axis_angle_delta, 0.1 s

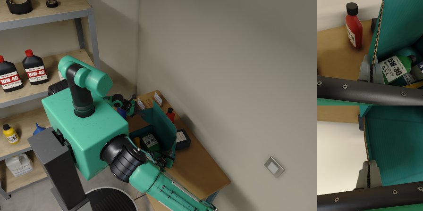R 435 -178 230, 88 26 -39, -29 95 -4, 3. L 518 161 206, 60 -55 -59, -70 -71 -5, 2. Base. Camera -199 -615 1406, 51 46 -72, 73 -68 8

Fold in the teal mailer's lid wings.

right position: -0.6 1.1 -0.3; rotation: 0.05 -0.19 -0.98 10.1; gripper: 0.0
left position: -1.2 -0.9 -0.3; rotation: -0.16 -0.15 0.98 9.1; gripper: 0.0
base: 0.0 0.0 0.0
